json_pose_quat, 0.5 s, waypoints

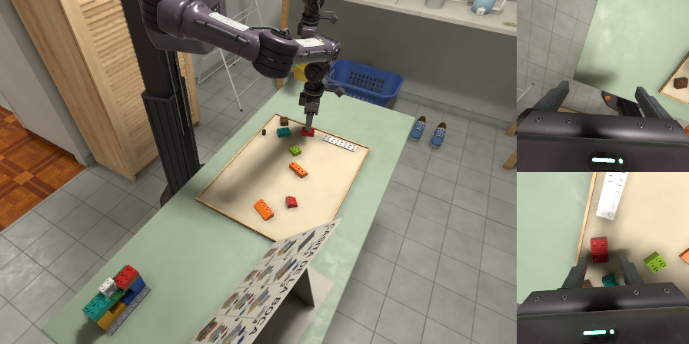R 463 -24 69, 0 -1 -100, 6 -100 1, 54. L 403 282 177, 0 0 -100, 0 -100 0, 110. Base. Camera 478 -962 795, -14 66 -74, 97 22 1
{"right": {"position": [0.463, -0.024, 0.069], "rotation": [0.003, 0.999, 0.032, -0.002], "gripper": 0.054}, "left": {"position": [0.403, 0.282, 0.177], "rotation": [0.001, 1.000, 0.000, -0.001], "gripper": 0.110}, "base": [0.000, 0.000, 0.000]}

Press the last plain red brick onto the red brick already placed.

{"right": {"position": [0.467, -0.016, 0.059], "rotation": [0.003, 0.999, 0.036, -0.002]}, "left": {"position": [0.403, 0.281, 0.177]}}
